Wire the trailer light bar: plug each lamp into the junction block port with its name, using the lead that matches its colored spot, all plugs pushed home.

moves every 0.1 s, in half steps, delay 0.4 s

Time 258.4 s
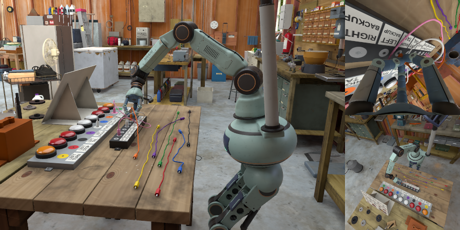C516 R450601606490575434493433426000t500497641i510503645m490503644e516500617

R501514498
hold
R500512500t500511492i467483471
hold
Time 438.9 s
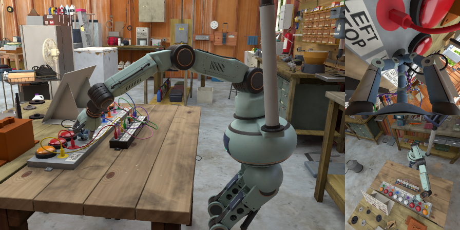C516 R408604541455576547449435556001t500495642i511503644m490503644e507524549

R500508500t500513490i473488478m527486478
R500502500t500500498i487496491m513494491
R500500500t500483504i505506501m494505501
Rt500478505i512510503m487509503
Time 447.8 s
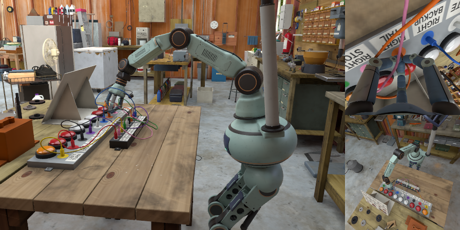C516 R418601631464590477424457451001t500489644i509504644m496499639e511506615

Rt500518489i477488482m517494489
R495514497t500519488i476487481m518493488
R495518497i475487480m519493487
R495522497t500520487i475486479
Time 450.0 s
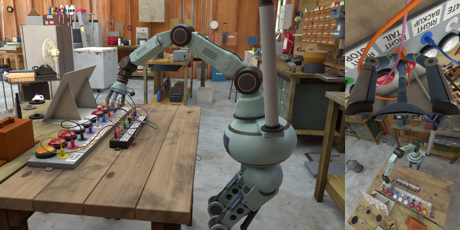C516 R421597632464590477424457451023t500481646i517510646m483510646e514502615

hold
hold
R497506501t500497500i503501500m498501500
R494514498
R491522496m498501500
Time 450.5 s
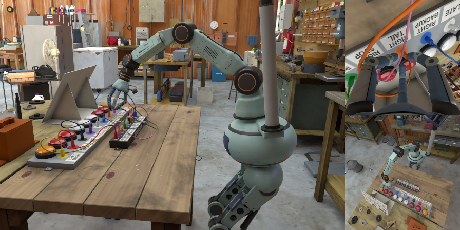C516 R423596634464590477424457451024t500480646i517510647m482510647e515500616

R487526494i501501500
R485524490
R483520489
R485514490
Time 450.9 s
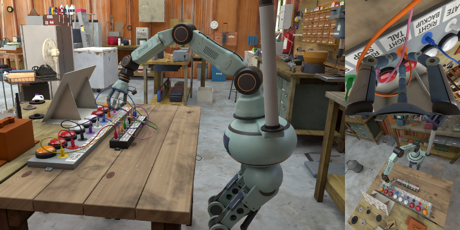C516 R421598633464590477424457451029t500478646i520511647m481511647e514502616

R488508492
hold
R498500499
hold
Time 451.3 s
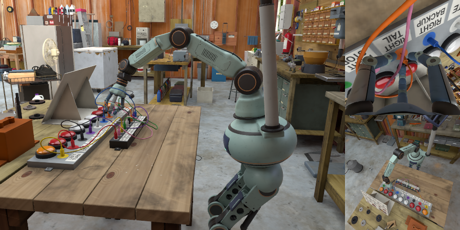C516 R418603631464590477424457451030t500477646i520511647m480511647e511507615

hold
Rt500504500i496497500m505498500
hold
Rt500504500i495497500m505497500
Rt500504500i495497500m505497500
Rt500504500i495498500m505497500
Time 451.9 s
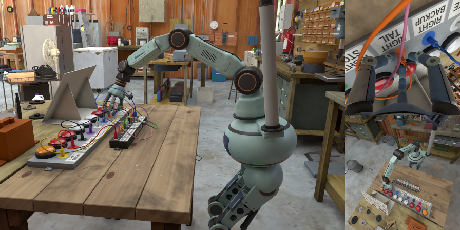C516 R417603631464590477424457451029t500477646i520511647m480511647e511507615

Rt500504500i495497500m505497500
Rt500504500i495497499m503498499
Rt500504500i499500499m500500499
Rt500504500m500500499
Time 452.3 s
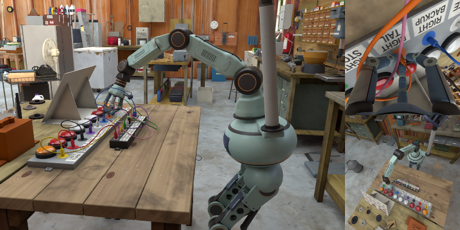C516 R417603631464590477424457451017t500483646i514508647m486508647e511507615

Rt500505497i491495495m510495495
Rt500516491i477487485m524486485
Rt500525483i466480472m534480472
Rt500527481i465480469m536480468
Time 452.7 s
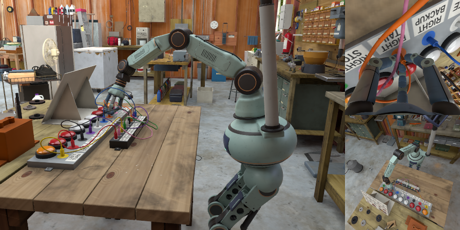C516 R417603631464590477424457451012t500487647i512507647m487507647e511507615

hold
Rm535481469
hold
hold
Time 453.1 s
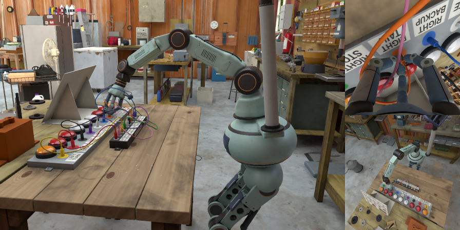C516 R417603631464591477424458451007t500489645i510505646m490505646e511507615

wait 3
R498500499500498500500
R498504499
R498506499
R498510499
R498514499
R498516499
R498518499
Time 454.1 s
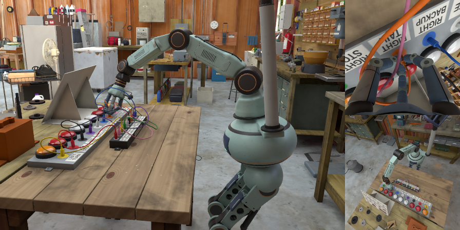C516 R417603631465591477424458450006t500490645i510505646m490506646e511508615

R498520499
hold
hold
R498520499501500498500
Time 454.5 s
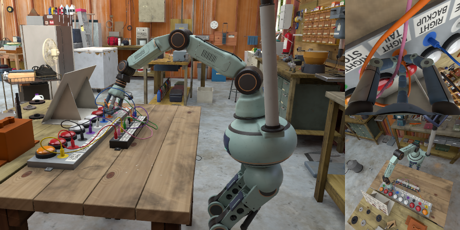C516 R417604631464590477425457450006t500491644i510506646m490506646e510508615

hold
hold
R497510501t500521486i469482474m531481473
R499502502t500508495i483490488m517489488
R499502502t500492501i503501498m498501498
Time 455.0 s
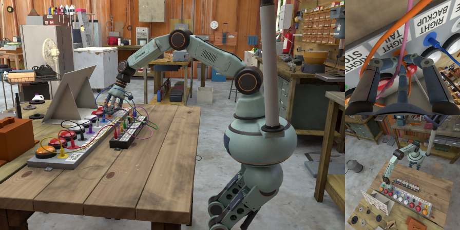C516 R417604631464590477425457450006t500491644i510506646m490507646e510508615

Rt500487503i510506501m490506501
R502502501t500487502i511507501m489507501
R503498502i509506502m489506502
R505490503t500498500i503502501m493504501
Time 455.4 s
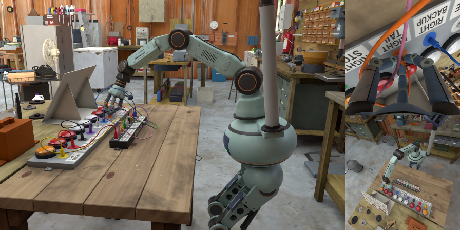C516 R417603631465591477424458450009t500488645i511505645m489506646e511508615

R508484505
R515476510i498499499m500500499
R519468515t500506498i492496497m509495497
R519462515t500510496i487493494m516491494
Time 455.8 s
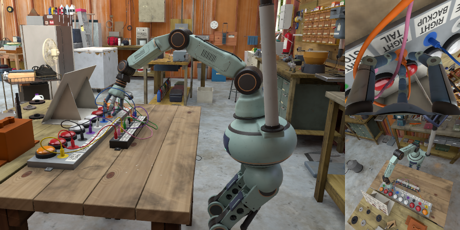C516 R417603631465591477424458450033t500476647i521512646m479512647e511508615

R519456515t500511496i487493494m515491494
R524436518t500506498i493496497m507496497
R531416522t500501501i500500501m499501501
R534406525t500498502i503502503m495503504
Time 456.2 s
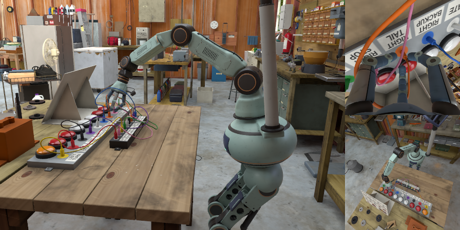C516 R421597633465591477424458450025t500479646i517510645m482510645e513503616

R535406527t500497502i503502503m494504504
R526434519t500489503i510506504m489507504
R514458511
R507482504t500493501
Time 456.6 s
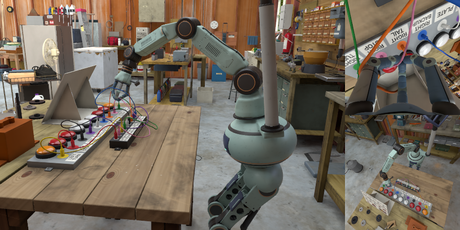C516 R427583637465591477424458450005t500487644i509505642m493504641e519495615

R502496501t500499500
R500500500
hold
R503498499i501500500
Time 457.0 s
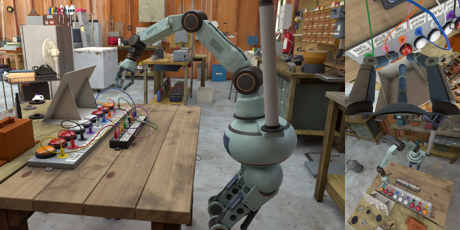C516 R432569641465591477424458450028t500476647i518511646m482511646e527487615

R518482495500502500500
R537462491
R560440477500504500500
R574426462500506500500
R566432431500506500500
R546450403499506497500
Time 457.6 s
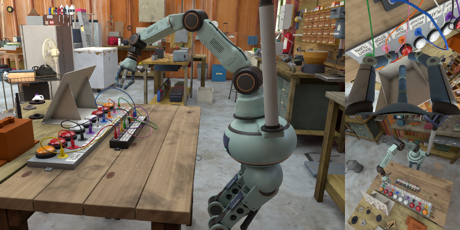C516 R434567640464591477424458450030t500477647i520511646m481511646e530483613

R520474384499506497500
R501492377499506497500
R490502372499508497500
R485506376500508500500
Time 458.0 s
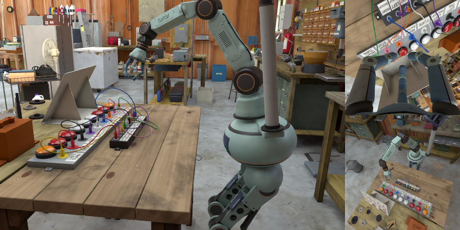C516 R449553628463590479422457454030t500477647i520511646m481511646e547469602

R479512379499506502500
R472520377500506500500
R466526380500506500500
R460530386497506501500
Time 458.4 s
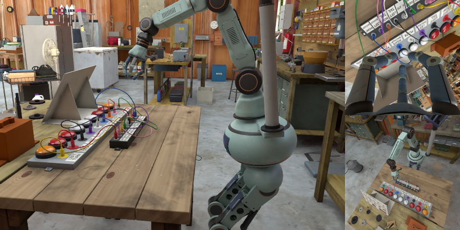C516 R449551604463591481419459458030t500477647i520511646m481511646e551466595

R459534387497508501500
R457534386500508500500
R455534385500508500500
R456536388499508502500
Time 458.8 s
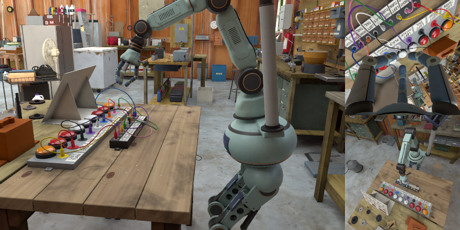C516 R441556574462591484417458462030t500477647i520511646m481511646e545468586

R455542392499506502500
R453554400499504502500
R449574417499504502500
R447592439499504502500
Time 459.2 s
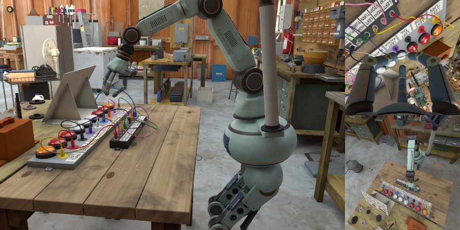C516 R431563549461591486415459468030t500477647i520511646m481511646e533477576

R447602463
R449606479
R462586489
R476558496
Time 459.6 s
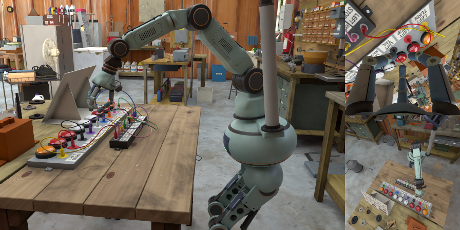C516 R421577529461591487414459471030t500477647i520511646m481511646e520492565

R489526502
R496506502
hold
hold
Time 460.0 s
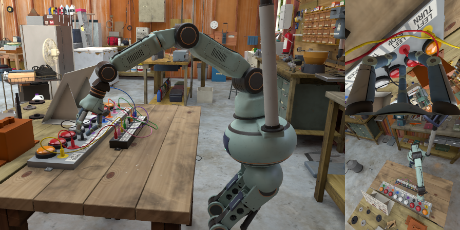C516 R412595524460591487414458471030t500477647i520511646m481511646e511505561

hold
R496506500
R489512495
R479518491
R473520490
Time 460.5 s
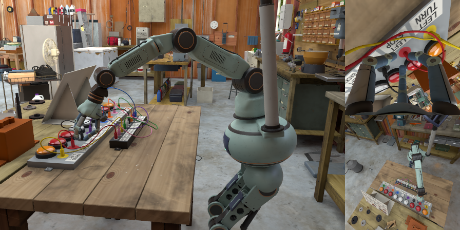C516 R410599524460591487414458471030t500477647i520511646m481511646e510508561

R477514492
R483506494
hold
hold
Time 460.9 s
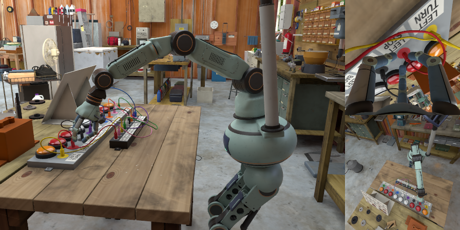C516 R408601523460591487414458471030t500477647i520511646m481511646e508512560

hold
Rt500505500i496498500m504498500
hold
Rt500505500i496498500m504498500
